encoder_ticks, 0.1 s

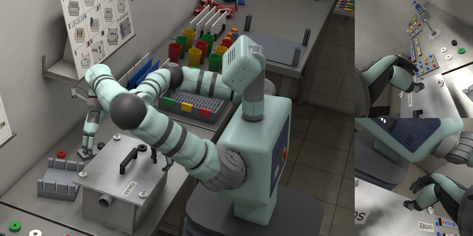R joints 100 16 -65 93 -86 99 87, 277 121 184, 0 -3 -100, -94 34 -1, 30, tips 13 18 105, 20 60 105, 6 60 105. L joints 132 56 -112 97 -120 141 -72, 460 236 250, 0 0 -100, 34 -94 0, 30, tips 13 -18 105, 21 -60 105, 6 -60 105. Torso joints 228. Base. Camera -190 1501 1256, 25 -81 -53, -93 -36 11
3185,2235,1312,3106,1074,3171,3038,30,13,18,105,20,60,105,6,60,105,3545,2688,775,3155,684,3657,1233,30,13,-18,105,21,-60,105,6,-60,105,228,0,0,2048

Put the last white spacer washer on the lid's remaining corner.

3184,2240,1312,3109,1075,3172,3037,30,13,18,105,20,60,105,5,60,105,3545,2683,776,3153,685,3658,1233,30,12,-18,105,21,-60,105,6,-60,105,228,0,0,2048
